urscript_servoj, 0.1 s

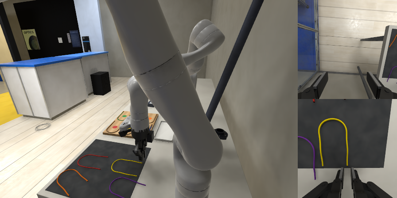R joints 98 55 55 93 -51 60 -32, 259 143 55, 0 0 -100, -8 -100 0, 16. L joints -24 27 18 88 -9 67 -137, 446 606 228, 0 0 -100, 0 -100 0, 85. Camera 97 656 524, 21 -91 -36, -98 -21 -4
servoj([1.7120, 0.9613, 0.9683, 1.6196, -0.8857, 1.0551, -0.5539]) # right
rq_move(207) # right
servoj([-0.4180, 0.4647, 0.3125, 1.5349, -0.1505, 1.1652, -2.3834]) # left
rq_move(0) # left

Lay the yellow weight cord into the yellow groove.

servoj([1.6801, 0.9879, 0.9375, 1.6188, -0.9046, 1.0227, -0.5129]) # right
